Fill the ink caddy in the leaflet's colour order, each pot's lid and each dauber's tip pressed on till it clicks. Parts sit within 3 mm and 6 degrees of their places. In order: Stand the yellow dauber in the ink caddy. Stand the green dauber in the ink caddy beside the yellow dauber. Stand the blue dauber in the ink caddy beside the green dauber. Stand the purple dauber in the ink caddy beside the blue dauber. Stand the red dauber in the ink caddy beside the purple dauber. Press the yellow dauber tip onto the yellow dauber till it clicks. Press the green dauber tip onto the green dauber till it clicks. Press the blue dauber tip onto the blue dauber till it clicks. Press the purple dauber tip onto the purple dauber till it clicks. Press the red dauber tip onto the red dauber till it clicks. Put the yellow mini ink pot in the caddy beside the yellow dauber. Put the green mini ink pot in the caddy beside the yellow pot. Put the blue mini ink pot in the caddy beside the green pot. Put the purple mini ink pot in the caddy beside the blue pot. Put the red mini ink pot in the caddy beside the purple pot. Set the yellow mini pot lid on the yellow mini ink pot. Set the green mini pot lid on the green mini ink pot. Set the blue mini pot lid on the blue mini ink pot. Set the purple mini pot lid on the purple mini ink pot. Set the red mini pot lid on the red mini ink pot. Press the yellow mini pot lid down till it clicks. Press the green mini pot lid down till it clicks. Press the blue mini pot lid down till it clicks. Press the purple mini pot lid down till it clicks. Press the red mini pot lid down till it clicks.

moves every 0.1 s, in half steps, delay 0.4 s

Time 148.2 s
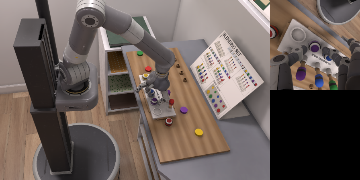C547 R542759483497600503427496569042t500466675i530601673m500532678r470601673e469629465

R546474421499466503500i500506495r500503497
R542500427498470501500r500502498
R535518441500474500500r500503497e531530427
R531528447500476500500r500504496e527544401
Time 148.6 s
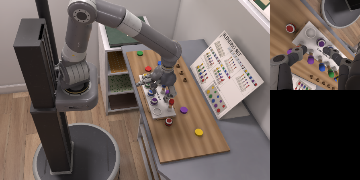C547 R548743473497600502418496557044t500465675i530620661m500533678r470623659e462627468

R526544453499480498500e528548407
R522558463499486498500e527544433
R513552484499492498500e524530463
R504536494r500505496e515516483
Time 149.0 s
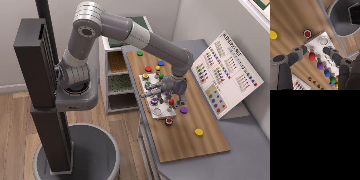C547 R556744459496600502407495537044t500465675i530625657m500533678r470622660e468632454

R499518498e507504495
Rr500503497e502502499
hold
hold
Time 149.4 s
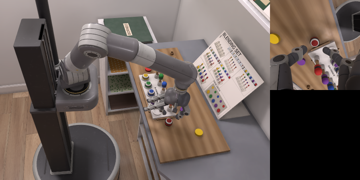C547 R560755452496600502404496528044t500465675i530625657m500533678r470622660e474642438

R500528500t500498500m500502500
R501556502
R501552502
R500532500
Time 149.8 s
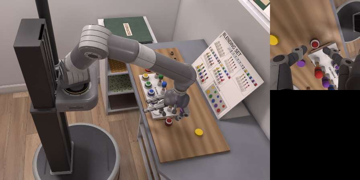C547 R560756452496600501404496529044t500465675i530625657m500533678r470625656e475643437

hold
R500504500
R499500498
hold
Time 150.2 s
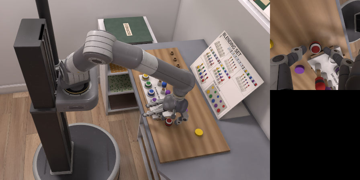C547 R560765452496600502404496529047t500464675i530625657m500535678r470625656e479646435

hold
hold
R500502500t500504500m500495500
R500506500498500501500
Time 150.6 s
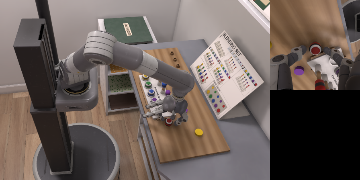C547 R560766452496600501404496529048t500464675i530625657m500535678r470625656e479646435

hold
Rt500504500m500496500
Rt500504500m500496500
Rm500496500
Rt500504500m500495500
Rt500502500m500495499r500499501
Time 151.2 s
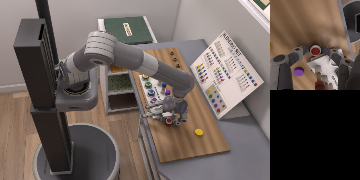C547 R560767452496600501404496529040t500467675i530625657m500530678r470625656e480647435

Rt500508498i500496503m500486496r500493506
R500498500t500514495i500492507m500477491
R500490500t500515495m500476491r500493506
R498478501t500517495i500492506m500476491r500492506
R494462507500504500500i500492506r500492506
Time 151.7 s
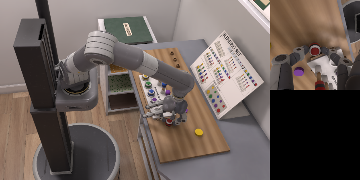C547 R560767452496600501404496529034t500470676i530625657m500527678r470625657e480647435

R488450513500510500500i500492506r500492506
R477450524500520500500i500492505r500492505
R468458532501530502500i500493505r500492505
R465470537501534502500i500497502r500492505
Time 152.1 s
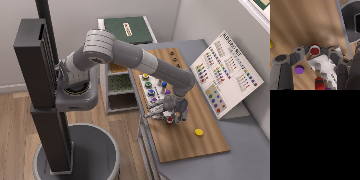C547 R560764452496600501404496529031t500471675i530615665m500526677r470615664e479646436

R465482537500534500500i500496502r500492505
R465496536500532500500i500501499
R468506532502530499500e481484523
R475518525503522501500
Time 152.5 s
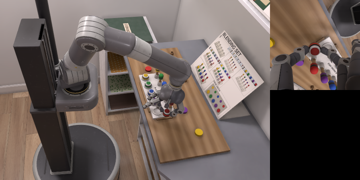C547 R554754458496600501411496546031t500471675i530607671m500526677r470606671e472638443

R485526517501514502500
R493524509
R497514503500502500500
hold
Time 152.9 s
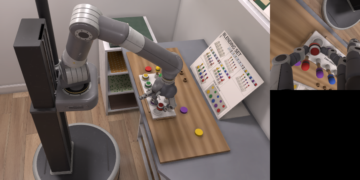C547 R547753466497600502425497565031t500471675i530603674m500526677r470599675e466633451

hold
R500500500
hold
hold
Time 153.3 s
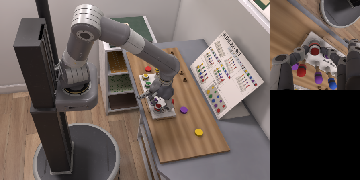C547 R546758467497600502428496569031t500471675i530603673m500526677r470599675e467633451

R500504500
R500510500
R500512500
R500510500
R500508500
R500508500
R500508500
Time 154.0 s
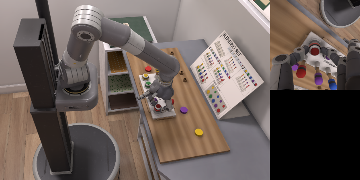C547 R545759467497600502428496569031t500471675i530603673m500526677r470599675e468634450

R500508500
R498510501
R498510501
R500508500
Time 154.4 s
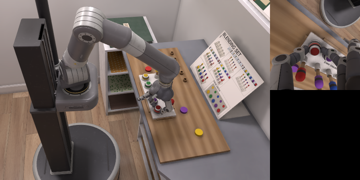C547 R546761467497600502428496569031t500471675i530603673m500526677r470599675e469634449

R500508500
hold
R500500500
hold
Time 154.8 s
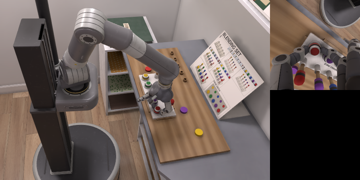C547 R545763468497600502428496569031t500471675i530603673m500526677r470599675e470635448

hold
hold
hold
hold
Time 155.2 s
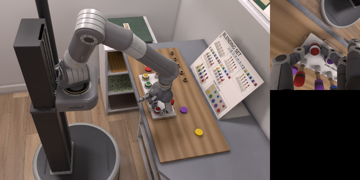C547 R545764468497600502428496569031t500471675i530603673m500526677r470599675e471635448

R500500500t500514496i500505497m500479493r500500499
R500498500t500506499i500502499m500491498r500500499
Rt500499500i500499500m500501500r500501500
Rt500498500i500498501m500502500r500501500
Rt500497500m500503500
R500496500t500496500m500503500
R500476500i500503498m500503500r500503498
R500454500i500509494m500503500r500510494
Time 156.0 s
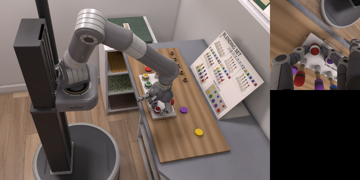C547 R545764468497600502428496569034t500470676i530603673m500528678r470600674e470635448

R498446501i500514490r500515491
R500446500t500499500i500514490r500518487
R502446499i500512490m500501500
R500444500i500509493r500506495
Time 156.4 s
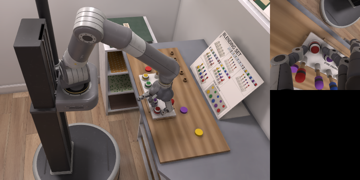C547 R546760467497600502428496569041t500466676i530604672m500531678r470600674e469634449

R500444500i500506495r500506495
R500450500
R500470500i500501499r500505496
Rr500505496
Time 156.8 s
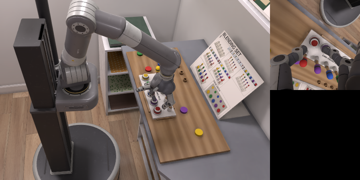C547 R545748467497600502428496569044t500465676i530619661m500532678r470615665e463630455

Rr500505496
Ri500502498r500505496
Rt500499500m500501500
Rt500491503m500509502
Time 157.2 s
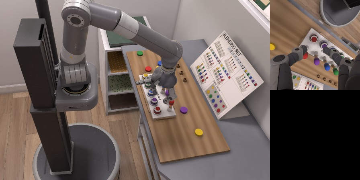C547 R545739468497600502428496569044t500465676i530624658m500533678r470619662e458628462

Rt500472506m500527505r500502498
Rt500455503m500545502
Rt500451498m500544499
Rt500464495m500534495
hold
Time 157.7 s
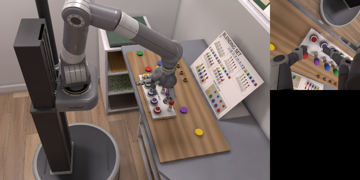C547 R545739468497600502428496569047t500464676i530622660m500534679r470623659e458628461

Rt500490496
Rt500495498
R502498499t500502499m500497500r500502498
R505492496t500511500m500489500
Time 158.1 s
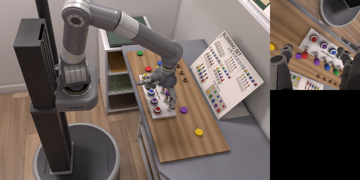C547 R545739468497600502428496569143t500416679i530622660m500583681r470623659e458628461

R510488494m500489500
R520488490t500510499m500490499
R528490484t500508499m500490499
R536494482500498500500t500507499m500489499
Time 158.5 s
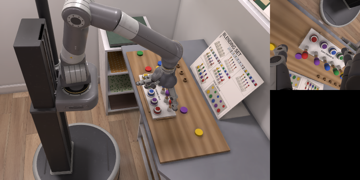C547 R546739468497600502428496569152t500408676i530622659m500589678r470623659e458628461

R542498477t500506500m500488500
R552504473500498500500t500506500m500488500
R558508468t500507500m500487500
R560510467499498498500t500508500m500488500
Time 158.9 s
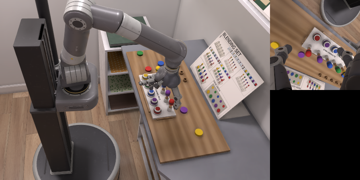C547 R550736465497600502428496569130t500422676i530622659m500575678r470622659e461629458

R558512468t500508499m500488500
R558514468499498498500t500509500m500488497
R558516468t500509500m500488493
R559520470t500510500m500488488
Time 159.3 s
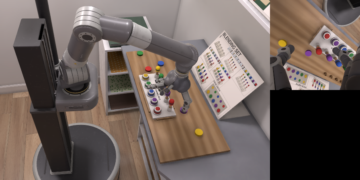C547 R561737459496600503427496568109t500429676i530622659m500561678r470622659e470635449

R557524471499498498500t500510500m500489485
R554528472t500510500m500496493
R551532471499498498500t500509498m500497494e546544480
R552536473t500511491e545546482
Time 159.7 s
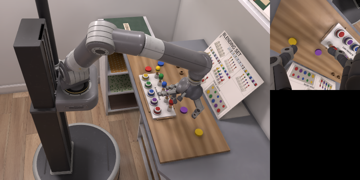C547 R574740452497600503426496567084t500438676i530622659m500545675r470622659e482643442

R547540473t500512487m500498497e542544487
R538540481497498499500t500512484e533536491
R525540488t500512495i500501499m500492497r500501499
R518538491499500498500t500499500i500502498m500501500r500503497
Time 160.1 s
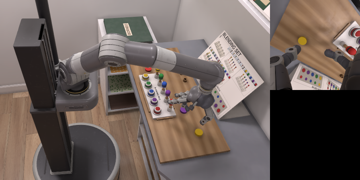C547 R586746446497600503425496566064t500448676i530622659m500536663r470622659e493652438

R512534493t500499498m500501500
R507526495t500499496i500503497m500503501
R502520499t500504500i500501499m500491497r500501499
R500510500t500498503i500504497m500501501r500503497
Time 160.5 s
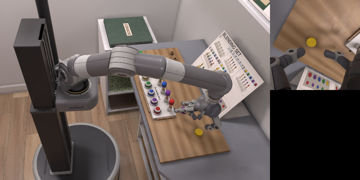C547 R594755441497600502424496565046t500463661i530622659m500533660r470622660e501661436

Rt500500499m500501500
R500500500m500506502r500505496
hold
R500504500
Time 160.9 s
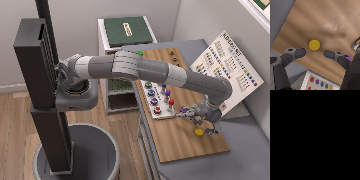C547 R596762440497600502424497565045t500464659i530621660m500532659r470621660e503665434

R500530500r500501499
R500556500
R500554500
R500532500
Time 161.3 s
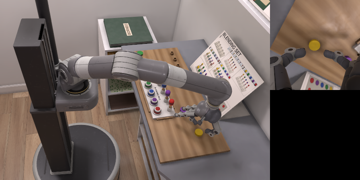C547 R596762440497600502424497565046t500464659i530624657m500534660r470623658e503665434

R498512501
hold
R500500500
hold
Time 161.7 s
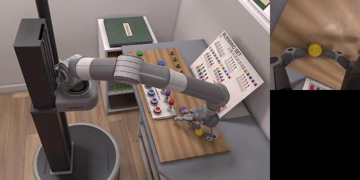C547 R596771440497600502424497565047t500464658i530625657m500534660r470625657e505668433

Rt500503500m500496500
R500500500t500510500m500495500
R500502500m500495500
Rt500506500m500495500
Rt500499500m500499500
Rt500505497i500497503m500487495r500497502
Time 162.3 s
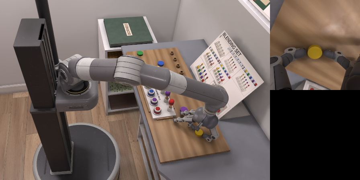C547 R596773440497600502424497565046t500464658i530625657m500534660r470625657e506669433

Rt500513493i500493506m500475487r500494505
Rt500520489m500468481r500493506
R500498500t500519490i500492506m500471483r500492506
R500488500t500519491i500492506m500472486r500492506
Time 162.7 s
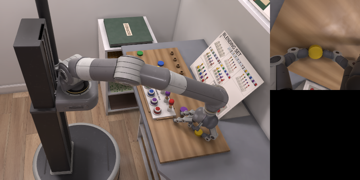C547 R596773440498600502424497565036t500471658i530625657m500530660r470625657e506669433

R500476500t500518492i500492506m500473487r500492506
R500458500t500517492i500492505m500474487r500492505
R499442503t500516492i500492505m500475488r500492505
R492424512t500515493i500492505m500477489r500492505e478468511
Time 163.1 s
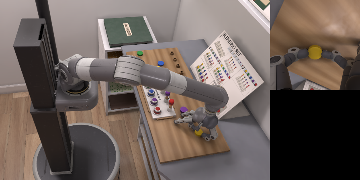C547 R596773440497600502424497565031t500472657i530617664m500527658r470616664e506669433

R482414524t500514493i500492505m500478490r500492505
R467420541t500513494i500492504r500492505
R455432561500502500500m500479491r500494503
R448446570
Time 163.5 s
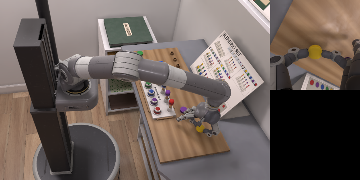C547 R596762441498600502424497565031t500472657i530607670m500527659r470607670e504665434

R445456573501502502500i500496502
R442468577501502502500m500480491r500498501
R441474579501504502500t500512494r500497501
R440478582e460464529
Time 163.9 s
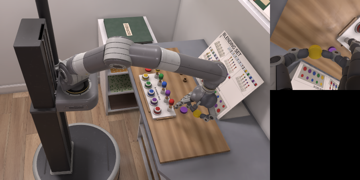C547 R588746451499600502425498566032t500472658i530598675m500527659r470598675e495654439

R440484582501502502500
R439490580
R440492582503502501500
R440496582503504501500
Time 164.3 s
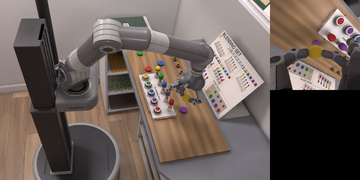C547 R575739468498600502426498567032t500472657i530595676m500527659r470596676e485642447

R439500580
R438504583501502502500
R440508582
R442514581500502500500
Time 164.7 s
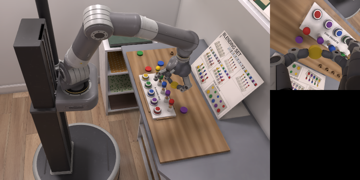C547 R562737486498600502427498569032t500472657i530595677m500527659r470594676e476635455

R441520579e478488532
R441528579503502501500
R443536574
R450546565501502502500
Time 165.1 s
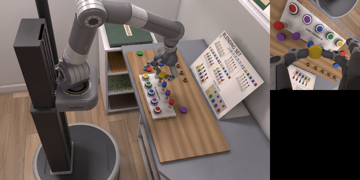C547 R548738504498600502429498570032t500472657i530595677m500527659r470594676e468629465

R459556555
R475556536
R487548516502500499500
R496532506
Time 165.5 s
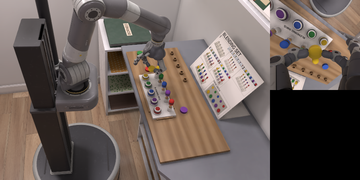C547 R536745521498600502430497571032t500472657i530595677m500527659r470594676e465627472

R500516500
hold
hold
R500500500
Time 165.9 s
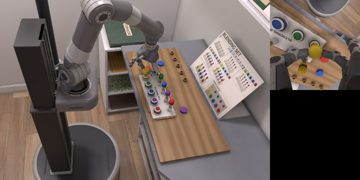C547 R531757528498600501430497572032t500472657i530595677m500527659r470594676e473630472

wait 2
R500504500
R502508499
R502510499
R502510499
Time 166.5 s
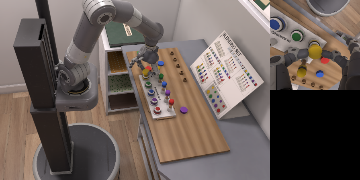C547 R531758528498600502430497572032t500472657i530595677m500527659r470594676e475630471

R500508500
R500508500
R500510500
R500510500
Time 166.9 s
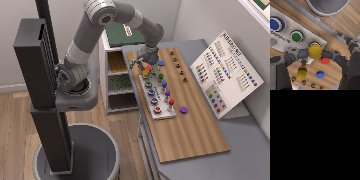C547 R531759528498600502430497572032t500472657i530595677m500527659r470594676e476631471

R500508500
R500508500
R500510500
R500510500
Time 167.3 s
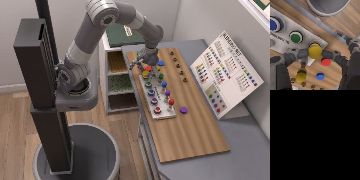C547 R531761528498600502430497572032t500472657i530595677m500527659r470594676e478632471

R500508500
R500508500
R500506500
hold
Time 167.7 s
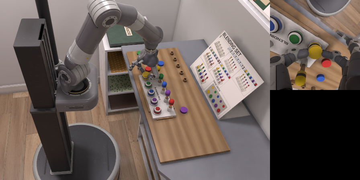C547 R531764528498600502430497572032t500472657i530595677m500527659r470594676e480632471

hold
R500502500t500507497m500488495
Rt500501500m500498500
Rt500499500m500501500
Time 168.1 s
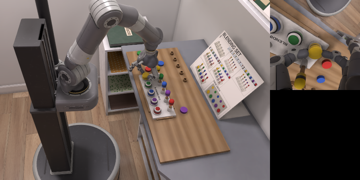C547 R531765528498600502430497572032t500472657i530595677m500527659r470594676e481633471

Rt500497500m500502500
Rt500496500m500503500
R500498500
R500484500t500497500m500502500
R498468501i500509496r500509496
R497450508i500517491r500519490
R499438520t500499501i500518489r500523486
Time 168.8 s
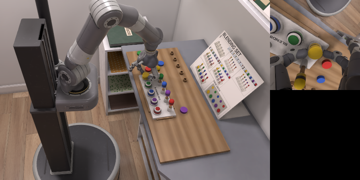C547 R531765528498600502430497572038t500469657i530595677m500530659r470594676e481633471

R495436543t500499501i500514491r500519487
R491444568i500512491
R489462586i500511491r500508493
R487478593501502502500i500508493
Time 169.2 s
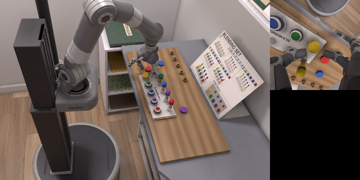C547 R531756529498600502430497572042t500467657i530606671m500532660r470607671e475630472

R487492598m500501501
R487504598i500503497r500502498
R489514597
R488520595i500501499
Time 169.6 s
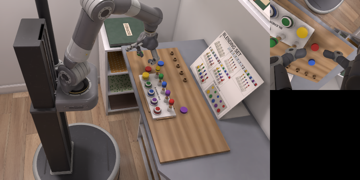C547 R529746545498600502431497572043t500466658i530620661m500532660r470622660e473629477

R487530591
R489538586
R491546570
R493550552e540534540
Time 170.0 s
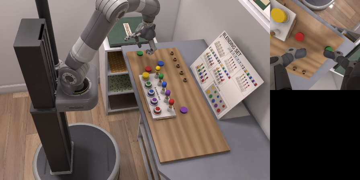C547 R526747566497600502431497572044t500466658i530624657m500533660r470624657e486634485

R497542529e529524523
R500530511e516514509
R500516500
hold
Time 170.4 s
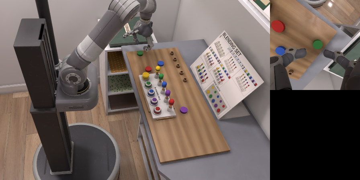C547 R524756584497600501431497572044t500466658i530625657m500533660r470624657e497642497

hold
hold
R500530500t500498500m500501500
R500558500
